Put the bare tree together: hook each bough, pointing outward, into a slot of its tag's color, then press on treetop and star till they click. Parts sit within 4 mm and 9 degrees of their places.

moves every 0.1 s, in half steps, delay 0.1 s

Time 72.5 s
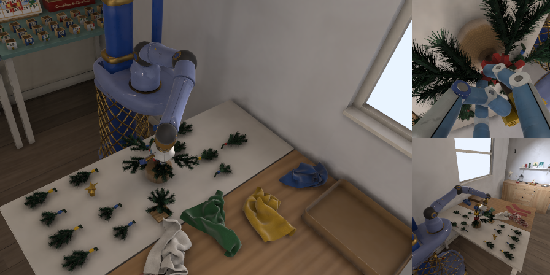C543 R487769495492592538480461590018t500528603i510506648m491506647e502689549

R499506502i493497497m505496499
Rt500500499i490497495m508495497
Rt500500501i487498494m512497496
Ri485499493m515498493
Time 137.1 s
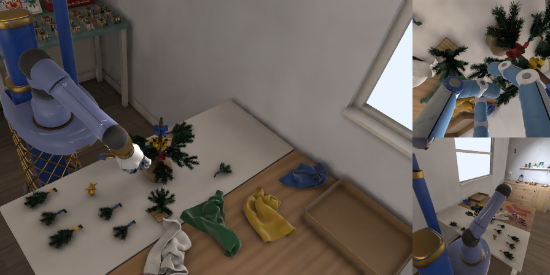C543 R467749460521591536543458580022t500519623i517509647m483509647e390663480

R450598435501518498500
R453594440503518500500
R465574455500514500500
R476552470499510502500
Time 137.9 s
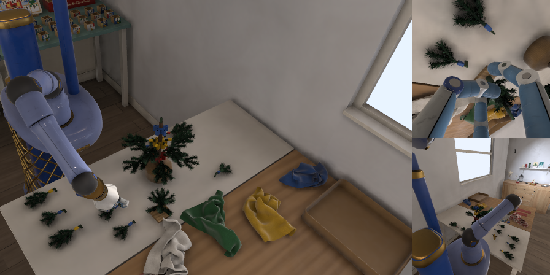C543 R453776442528590534556456570022t500519623i517509647m483509647e385677467

R500496500
R500488500e497488500
R500472500e498474499
R499458502e500460500
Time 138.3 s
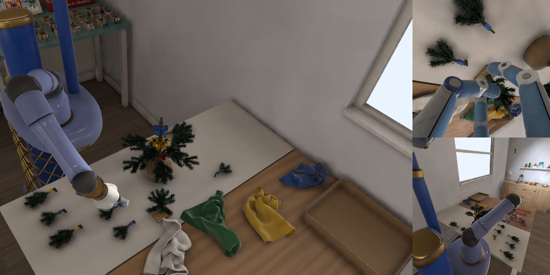C543 R453775441528590534556456570022t500519623i517509647m483509647e384676467

R499452502e500454503
R500452500e499456502
R500460500e501460498
R500478500e501474496
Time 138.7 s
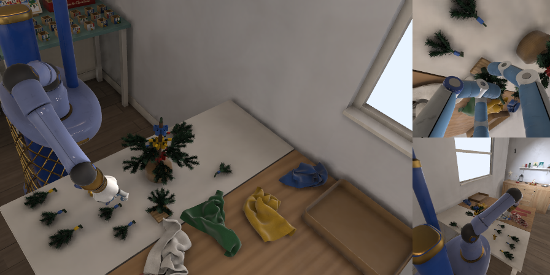C543 R453765442528590534556456570022t500519623i517509647m483509647e384667467

Re503490497
hold
hold
hold
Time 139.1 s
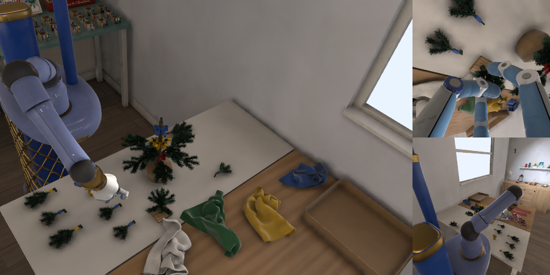C543 R453763442528590534556456570022t500519623i517509647m483509647e385663467

hold
B501502500
B502508500
B503511500
hold
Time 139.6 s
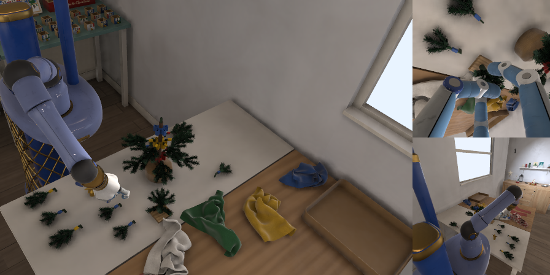C543 R455763443528590534556456570022t500519623i517509647m483509647e387663468

hold
R497498497501500498500
R500498500
R502500501
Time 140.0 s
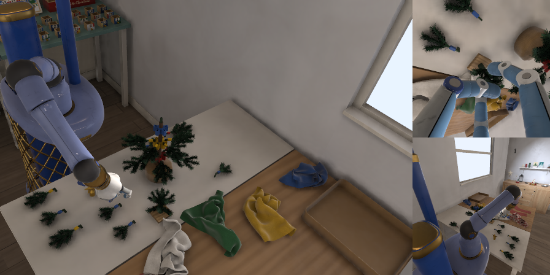C543 R456763443529589534556455570022t500519623i517509647m483509647e387663468

hold
hold
hold
hold
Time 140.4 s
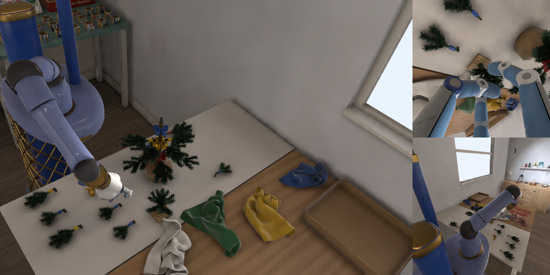C543 R455763443529589534556455570022t500519623i517509647m483509647e387663468

R503524490501504498500
R509552476501510498500
R516584462504514498500
R519600456504518498500
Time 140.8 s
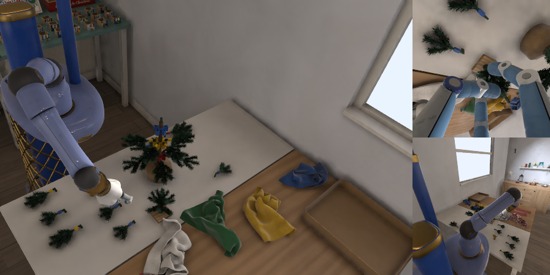C543 R457770440531589534558454567022t500519623i517509647m483509647e388668466

R516592462503516497500
R512564473501512498500
R506532487
R502510494498504499500
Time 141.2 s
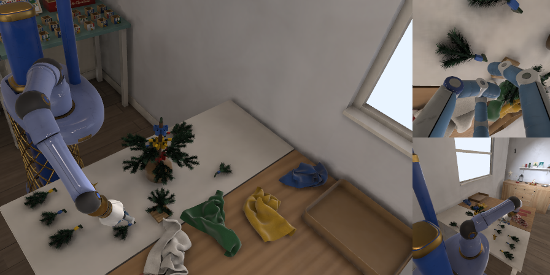C543 R460787433535587534564451560022t500519623i517509647m483509647e392684459

hold
hold
R506514505500494500500
R509528510500490500500
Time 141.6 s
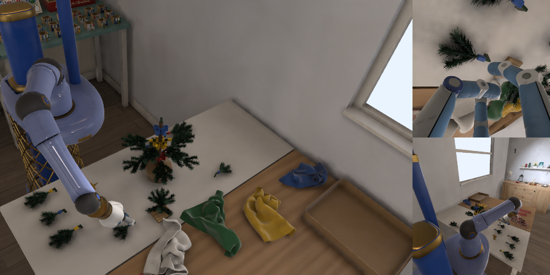C543 R460788432536587533564451560022t500519623i517509647m483509647e392685459

R513538513500488500500
R511540512498490499500
R506538505
R502532501
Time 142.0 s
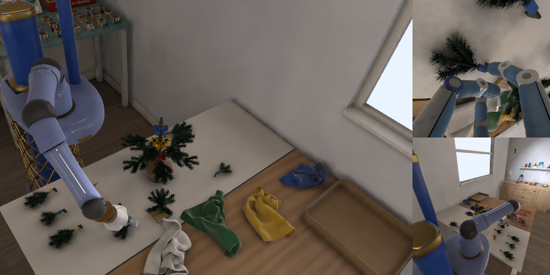C543 R462796435533587536559451564022t500519623i517509647m483509647e395692458

R500518500
hold
R500500500
hold
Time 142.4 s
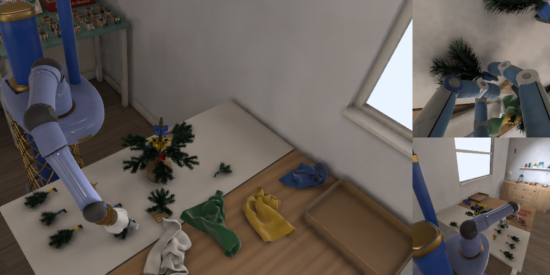C543 R463799435533587536559451565022t500519623i517509647m483509647e396695458

Ri492495500m509496500
Ri490495500
Rm508496500
Ri494497498m506497499
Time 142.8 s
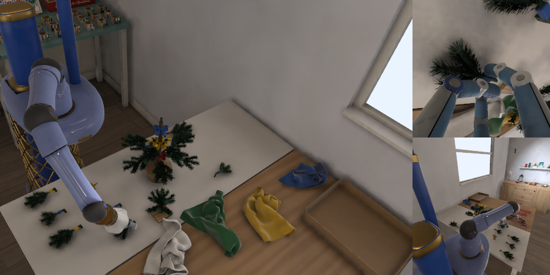C543 R463799435533587535559451565013t500519623i511506648m489506648e396695458

Ri491495496m509495498
Ri488494494m512494496
Rt500501498i485493492m515493494
Ri482493490m517493491
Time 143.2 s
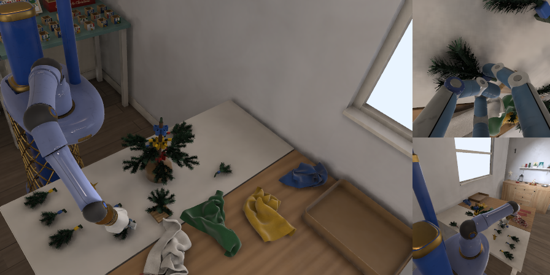C543 R463799435533587535559451565011t500519623i511504648m490504649e396695458

Ri480495489m517495490
Ri478496488m516498491
hold
hold
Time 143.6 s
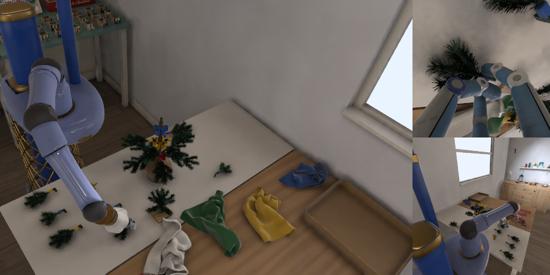C543 R463799435533587535559451565011t500520621i510503647m491503648e396695458

R500480500
R500456503499496502500
R505422512494488501500
R515396523488478498500
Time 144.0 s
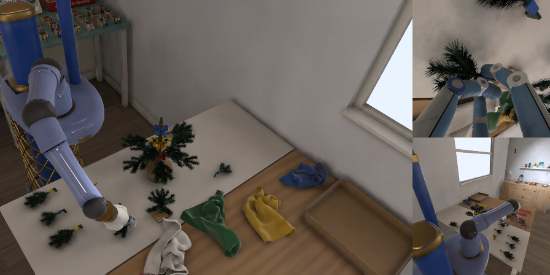C543 R463793435532588535558452566011t500520621i509503647m490503648e395692458

R529384540483466499500
R546384554480456499500
R559392564482450500500
R566398568482446500500
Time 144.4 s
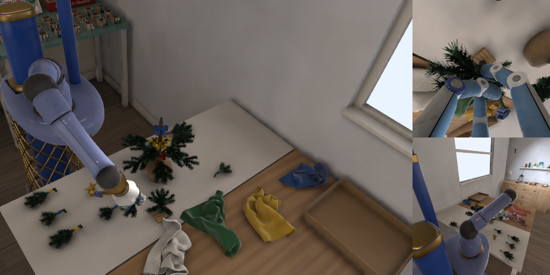C543 R470769444524592531537462585011t500520621i509503647m490503648e397673466

R569402570482444503500
R571402572483442504500
R568404575488442505500
R564404576491440505500
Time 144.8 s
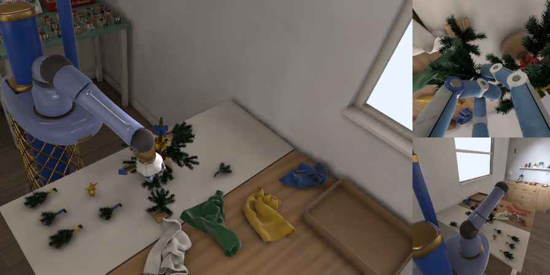C543 R484748459511596526500474597011t500520621i509503647m489503648e408662476

R557406581494438508500
R552406585497438510500
R544412588500438513500
R531426588503442513500
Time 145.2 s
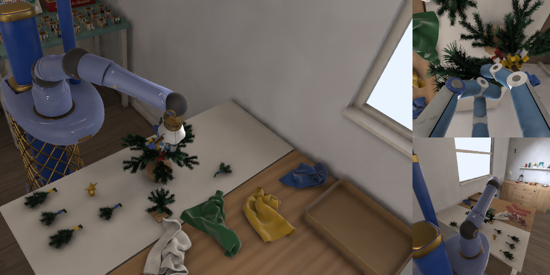C543 R496728476494597522459477588011t500520621i509503647m489503648e421661487

R513456578504454508500
R496486567505468507500
R482512550503484505500
R478526533
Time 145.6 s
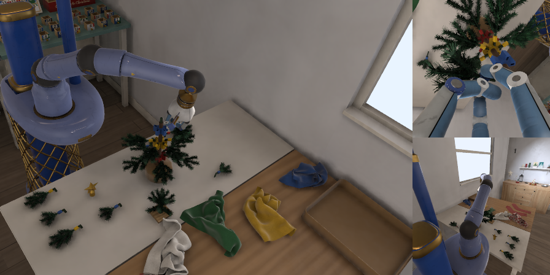C543 R497720492481596520436473572011t500520621i508503647m489503648e430662496

R483520517
hold
hold
hold
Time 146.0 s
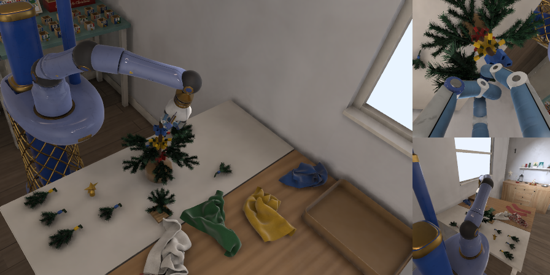C543 R495723495481596520436472572011t500520621i508503647m489503648e427659496

R513488485
R521476468500502500500
R517484452498510499500
R500500438497518497500
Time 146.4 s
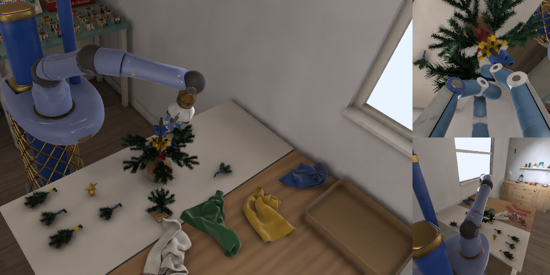C543 R498720489482596521439472574011t500520621i508503647m489503648e430663495

R473524420497532495500
R453546409497544495500
R437560406498550493500
R432568410499552492500
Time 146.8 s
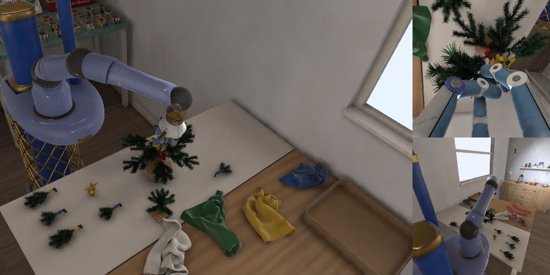C543 R491727473490597523457475587011t500520621i508503647m489503648e423661489

R429570413501550493500
R428570414502550494500
R427572413504550495500
R427572416507550495500
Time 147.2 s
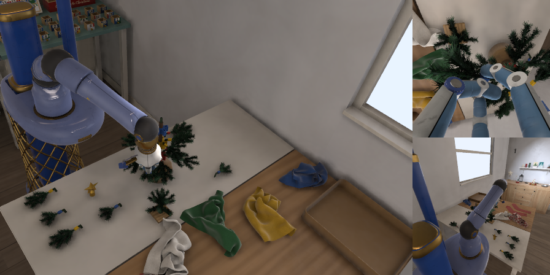C543 R476743455503597525491475596011t500520621i508503647m489503648e408659479

R428572414508550496500
R428572414508550496500
R430574416511548496500
R430574416511548496500
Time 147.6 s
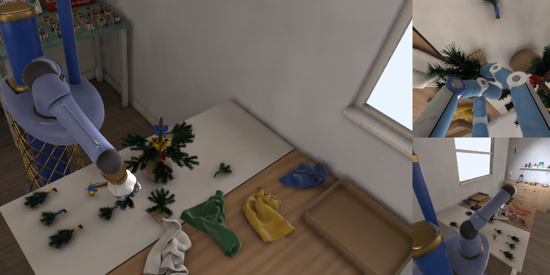C543 R461758437516595528525469592011t500520621i508503647m489503648e397664470

R431576414513550497500
R434578417515550497500
R447574430515544497500
R462566445514538499500
